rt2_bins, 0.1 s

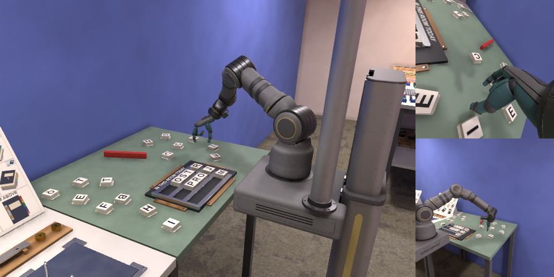R 495 -234 56, -6 11 -99, 90 44 -1, 31, tips 13 9 105, 12 69 105, 6 36 62. Base. Camera -130 993 587, 41 -84 -35, -89 -45 3

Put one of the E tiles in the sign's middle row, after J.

0 142 113 126 123 127 106 157 128 128 128 128 128 128 128 128 128 128 128 128
